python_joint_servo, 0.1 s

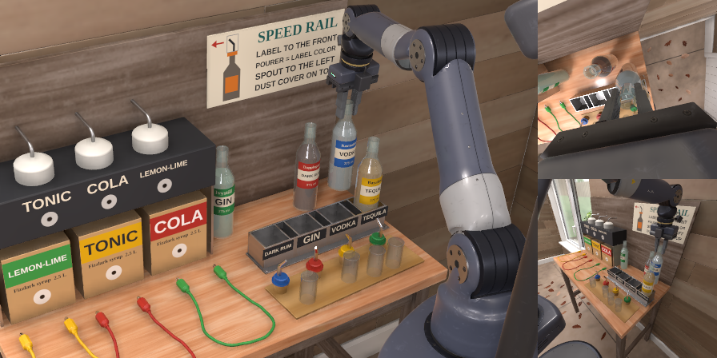R joints 34 48 49 1 78 -16, 561 -335 267, 9 -3 -100, -32 -95 1, 27. Torso joints 520. Base. Camera -289 1112 1125, 50 -68 -53, -79 -61 5
arm.servo_j([0.597, 0.841, 0.848, 0.020, 1.361, -0.275])
arm.gripper.move(0.027)
torso.move(0.520)
base.move(0.000, 0.000, 0.000)

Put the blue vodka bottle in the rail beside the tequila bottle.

arm.servo_j([0.550, 0.712, 1.029, 0.017, 1.309, -0.246])
arm.gripper.move(0.000)
